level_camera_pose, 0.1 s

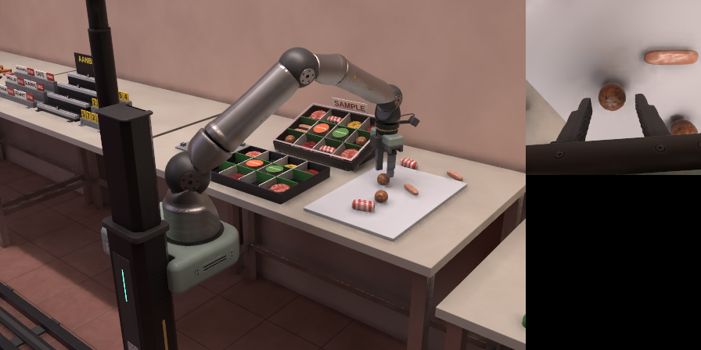R 347 700 1668, 0 100 0, 35 0 -94, 52. Base. Camera 762, -1 39 92, 100 3 0
R587675667500600500535500406052 B500500500

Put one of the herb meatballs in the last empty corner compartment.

R587676667500600500542500409052
